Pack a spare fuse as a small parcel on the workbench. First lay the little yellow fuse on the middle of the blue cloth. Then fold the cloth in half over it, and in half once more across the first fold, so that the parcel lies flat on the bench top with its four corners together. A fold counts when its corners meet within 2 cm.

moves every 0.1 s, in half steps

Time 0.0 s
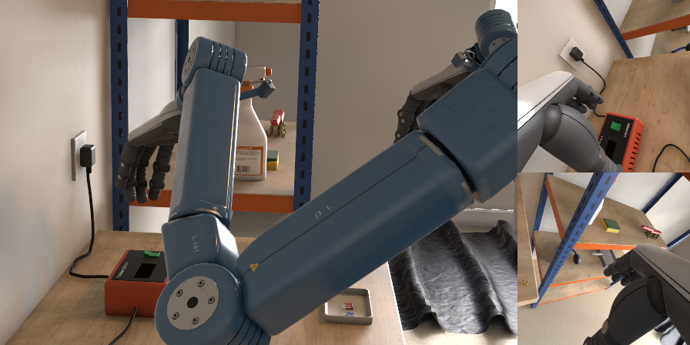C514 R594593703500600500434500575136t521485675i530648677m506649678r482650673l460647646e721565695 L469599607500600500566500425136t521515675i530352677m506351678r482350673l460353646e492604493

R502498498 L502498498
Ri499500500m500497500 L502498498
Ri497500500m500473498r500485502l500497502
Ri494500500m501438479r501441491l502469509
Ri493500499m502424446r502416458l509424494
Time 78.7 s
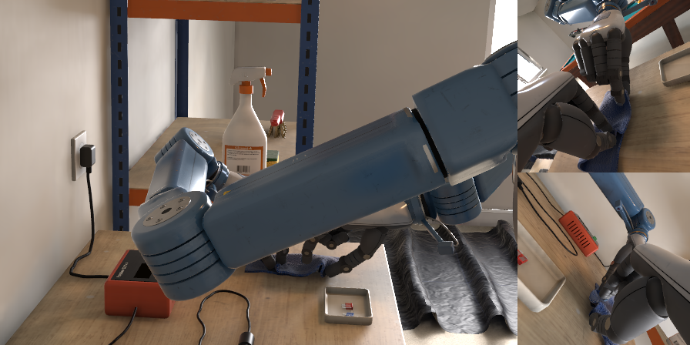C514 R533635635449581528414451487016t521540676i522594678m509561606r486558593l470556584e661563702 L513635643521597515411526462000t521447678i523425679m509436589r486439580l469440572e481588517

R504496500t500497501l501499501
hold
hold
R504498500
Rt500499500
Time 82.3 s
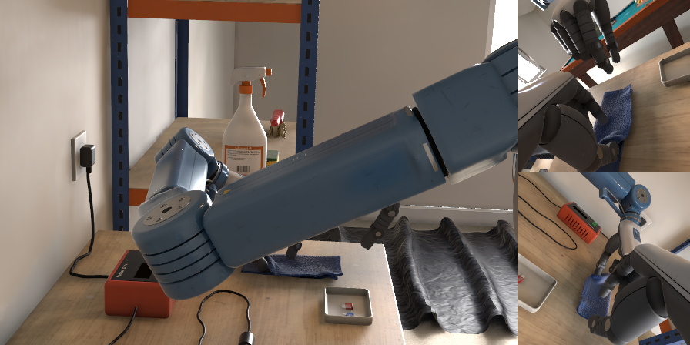C514 R547621635479597514403478506021t522536677i523595678m508562606r486557594l470555584e662537706 L513635643521597515411525462022t521463676i522403678m509438602r486442592l470445584e481587517

Lm500500503
L500498498m500500503
L500498498r500500501
hold
L500498498
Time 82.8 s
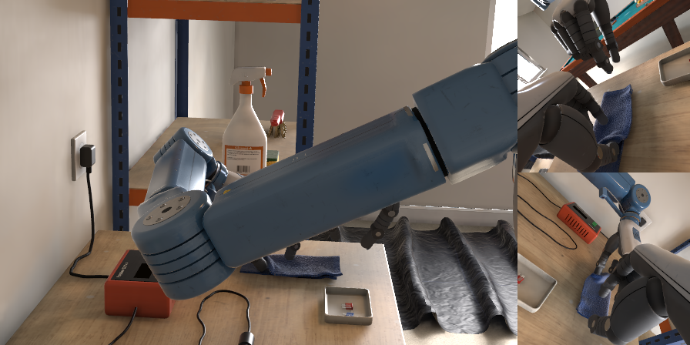C514 R547621635479597514403478506021t522536677i523595678m508562606r486557594l470555584e662537706 L512635642521597515411525462021t521463676i521404678m509438605r486443594l470445584e481587517

L500498498
L500498498t501501501
L500498498
hold
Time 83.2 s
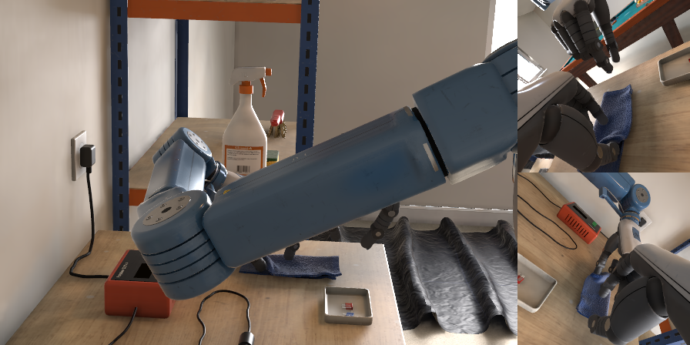C514 R547621635479597514403478506021t522536677i523595678m508562606r486557594l470555584e662537706 L512635642521597515411525462021t522463677i521404678m509438605r486443594l470445584e481587517

L500498498
L500498498t500501500
L500498498
L498494498
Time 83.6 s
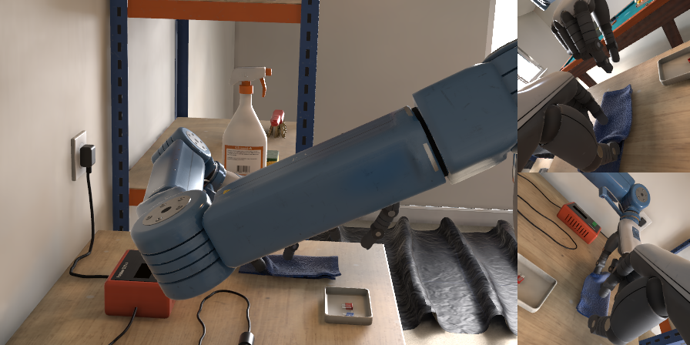C514 R547621635479597514403478506021t522536677i523595678m508562606r486557594l470555584e662537706 L511634642521597515411525462021t522463677i521404678m509438605r486443594l470445584e481587517

L498488498
L494478498500498500500
R500498500 L490470496
R494498502498500498500 L476462495498492502500t500499500
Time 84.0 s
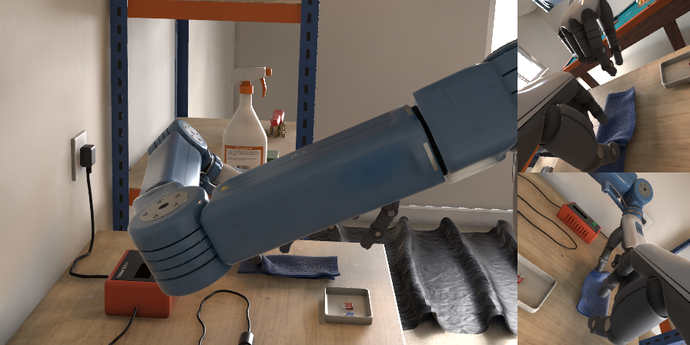C514 R546621635479597513403478506021t522536677i523595678m508562606r486557594l470555584e662537706 L509630641521597515411525461022t522464677i521404678m509438606r486443594l470445584e480586516

R484498505498500496500 L460456494494484506500
R474498507496502494500 L442452496492476508500
R468498509494502492500 L430448495490470508500
R462498510494502492500 L424450495488468509500e478452489
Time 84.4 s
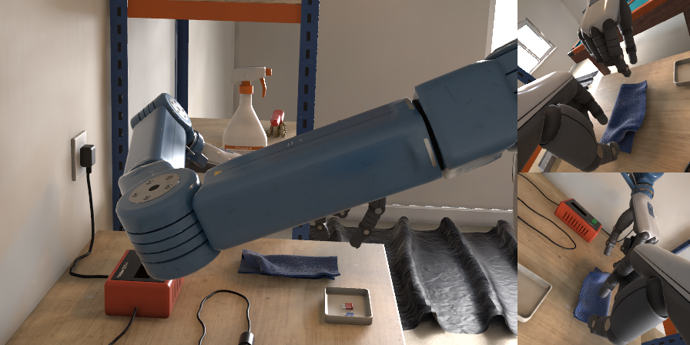C514 R540622637484598510402484507021t522536677i523595678m508562606r486557594l470555584e657534705 L495620641513598511419518443021t522463677i521404678m509438606r486443594l470445584e477579513

R453498514494502492500 L426452495488468509500
R441500518494504490500e450476488 L430456493490468510500
R425500525492504490500e439474481 L434462493490470510500
R413502526492504490500e431474477 L438470493490472510500
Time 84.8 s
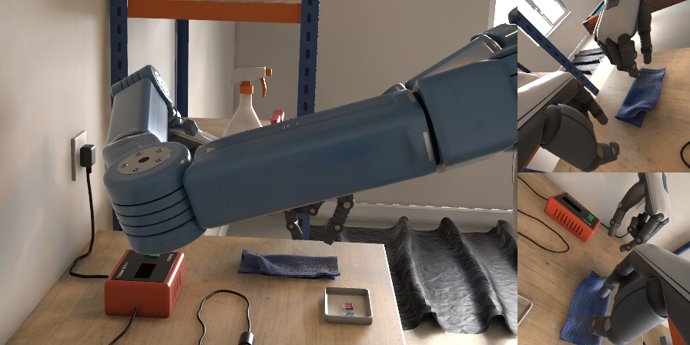C514 R526623641493600505401492510021t522536677i523595678m508562606r486557594l470555584e647529702 L480612639505600505434507425021t522463677i521404678m509438606r486443594l470445584e473570510

R407506528492504490500i500501500 L446476496492474510500
R411508528494504492500 L460482496494480508500
R425510525496504494500 L478488497496488506500
R445510518498502498500e457506480 L492492500498494504500
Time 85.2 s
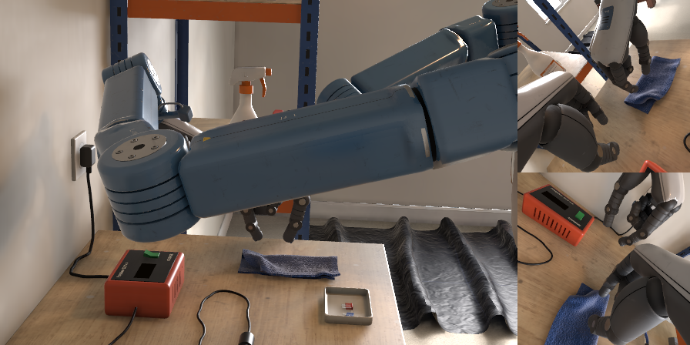C514 R508625647501600501401501513021t522536677i523596678m508562606r486557594l470555584e632526697 L471609639501600500444501417021t522463677i521404678m509438606r486443594l470445584e472565509

R465508513 L500494500
R484504507500502502500
hold
hold
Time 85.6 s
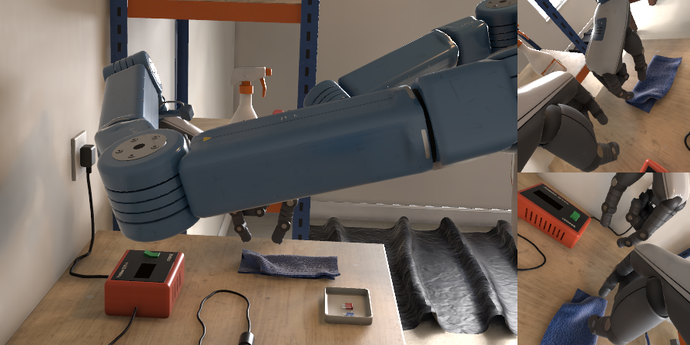C514 R505626648501600500401501514021t522536677i523596678m508562606r486557594l470555584e628527695 L471609639500600500444500417021t522463677i521404678m509438606r486443594l470445584e472565509

R504500500i499500500
hold
hold
hold
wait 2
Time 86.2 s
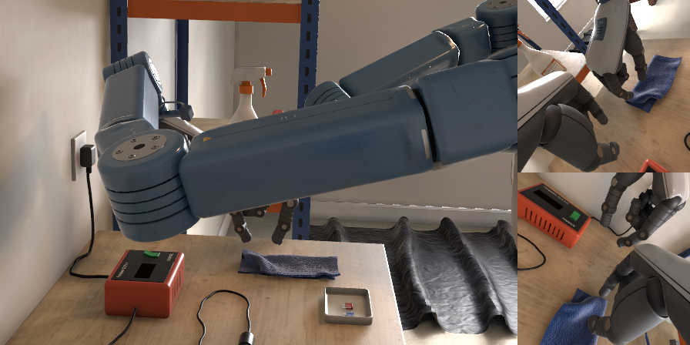C514 R505626648501600500401500514021t522536677i523596678m508562606r486557594l470555584e628527695 L471609639500600500444500417021t522463677i521404678m509438606r486443594l470445584e472565509

R504498498500504500500t500504500i500497500
R506498496500512502500t500505500i500495500
R508498492502520502500m499500500
R510498492502528502500t499504500i500495500
